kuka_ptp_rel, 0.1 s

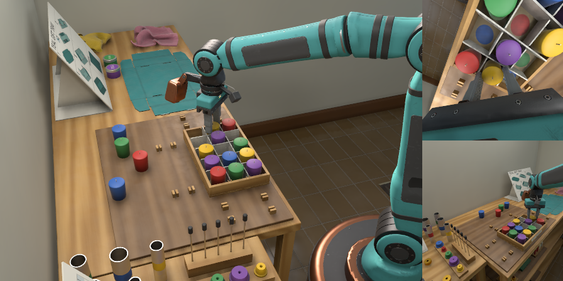R joints 20 2 108 0 70 4, 625 -203 66, 0 0 -100, 40 92 0, 42. Camera 538 885 827, 7 -80 -60, -100 -8 -1

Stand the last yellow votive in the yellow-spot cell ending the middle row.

GRIP(56.7)
